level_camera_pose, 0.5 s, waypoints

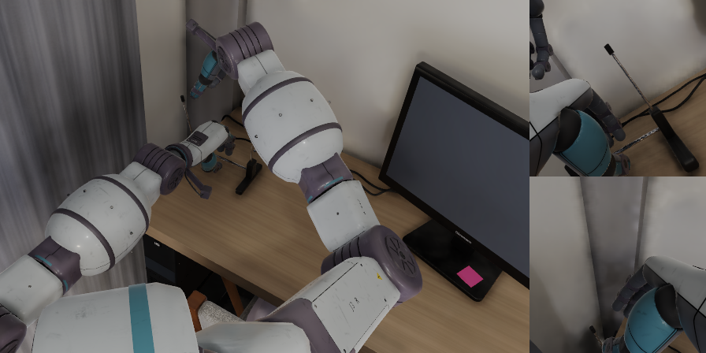R -70 719 990, -48 86 14, 35 4 94, 42, tips 21 27 153, 30 89 155, 6 89 154. L -22 899 954, 25 85 47, -39 53 -75, 21, tips 22 -36 153, 30 -78 155, 6 -78 154. Camera 944, 6 71 70, 100 -9 0
R483680497452586514535504594042t500500500i500500500m500500500 L495725489525585547461553425021t500500500i500500500m500500500

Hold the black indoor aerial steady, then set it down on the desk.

R478683499452586515535504594042 L495726489525585547461553425003t500491500i500511500m500510500
